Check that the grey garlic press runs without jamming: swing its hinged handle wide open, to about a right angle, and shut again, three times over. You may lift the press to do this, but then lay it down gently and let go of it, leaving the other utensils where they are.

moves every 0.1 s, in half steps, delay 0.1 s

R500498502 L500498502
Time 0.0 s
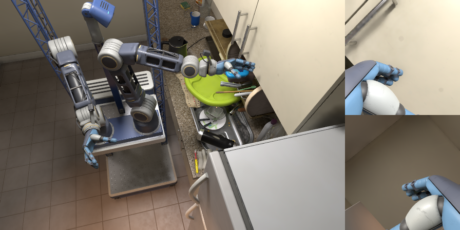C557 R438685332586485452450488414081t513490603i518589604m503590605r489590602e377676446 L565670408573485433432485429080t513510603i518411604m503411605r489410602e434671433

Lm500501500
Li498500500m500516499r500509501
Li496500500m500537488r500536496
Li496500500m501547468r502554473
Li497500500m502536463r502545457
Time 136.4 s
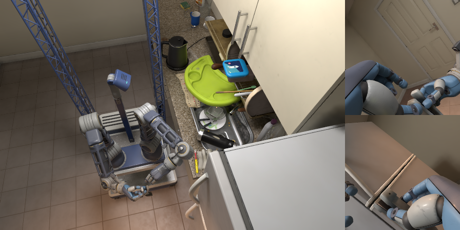C557 R460792329593471523523497403000t516532604i514547605m505538553r492536547e387766408 L467775337453586481560547565019t513483604i513438605m505464562r491467556e458766422

R500498504502500496500 L486496501484512469500
R500498504500500496500 L486496501484512471500e480500501
R500498502500500496500 L486498501484510471500
L488498501484510469500
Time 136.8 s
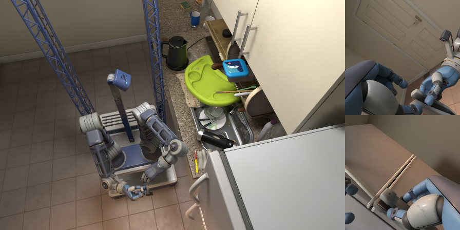C557 R460792329592468522523498403000t516532604i514547605m505538553r492536547e388766408 L465775337471592474575538554019t513483604i513438605m505464562r491467556e454766423

R500498502500500498500 L484498501486510469500
R500498502500500496500 L486498501486510469500
L486498501484510471500
R500498504500500498500 L488498501486510471500
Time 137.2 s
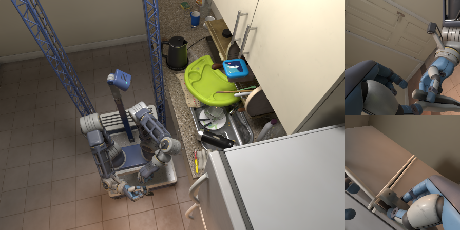C557 R460792329591466522523498403000t516532604i514547605m505538553r492536547e389766407 L462775336491593465586524544019t513483604i513438605m505464562r491467556e449766424

L488498501488508473500
L490498501490508477500
L492498501491506483500
L496500502493504487500
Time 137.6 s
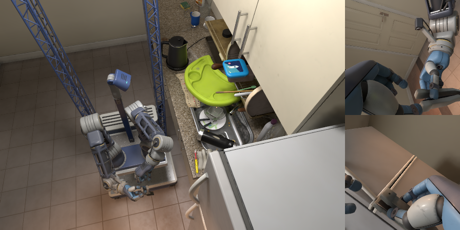C557 R460792329591465522523498403000t516532604i514547605m505538553r492536547e389766407 L460775336507590456593510536019t513483604i513438605m505464562r491467556e444767426

L498500502
L498498502498500498500
hold
hold
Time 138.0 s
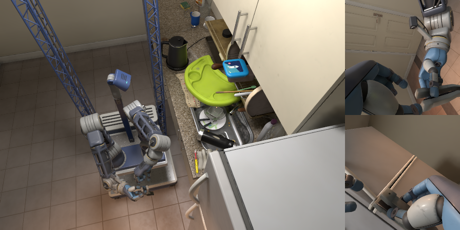C557 R460792329591465522523498403000t516532604i514547605m505538553r492536547e389766407 L460775335512588453594506534019t513483604i513438605m505464562r491467556e443767427

hold
Lt500503501i500496501m500500504
Lt500511502i502488502m499498517
Lt500520500i505479500m499480535
Lt500523498i504480498m499453537
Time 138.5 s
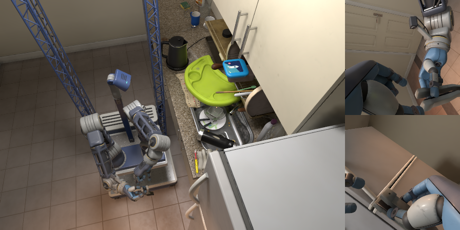C557 R460792329591465522523498403000t516533604i514547605m505538553r492536547e389766407 L460775335512587453594506534030t512490606i514430607m504464573r491467556e443767427

Lt500518497i503485497m501454525
Lt500510498i503492498m501465508
Li503496499m501484500
hold
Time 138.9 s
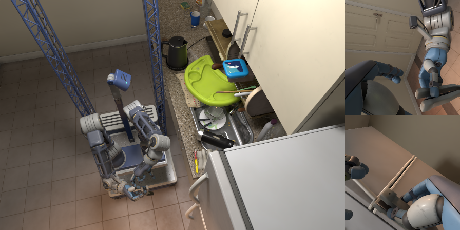C557 R460792329591465522523498403000t516533604i514547605m505538553r492536547e389766407 L460775335512587453594506534080t512510603i518412604m505415606r491467556e443767427

hold
hold
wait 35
Rt503526486
hold
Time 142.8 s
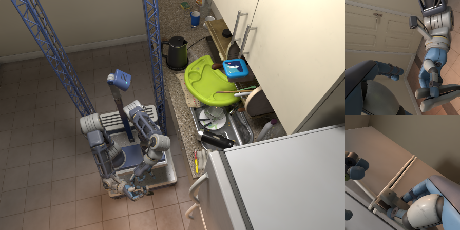C557 R460792329591465522523498403000t516533604i514548605m505538553r492536547e389766407 L460775335512587453594506534080t512511603i520411604m505411605r491467556e443767427

hold
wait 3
L500502500500502498500t500489501i500509501m500508500
L500508498t500483501i500515501m500513500
L498510496500502498500t500485501i500514501m500513501
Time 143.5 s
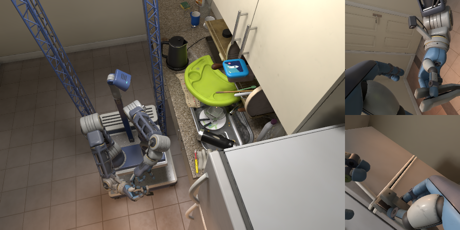C557 R460792329591465522523498403000t516533604i514548605m505538553r492536547e389766407 L460776335512587453594505533077t512505604i520416605m505415605r491467556e443767427

L498512496500504496500t500488500i500512500m500513500
L500514494500504494500t500494500i500505500m500510500
L500514494t500495500i500504500m500505500
L498514494500502496500t500496500m500501500
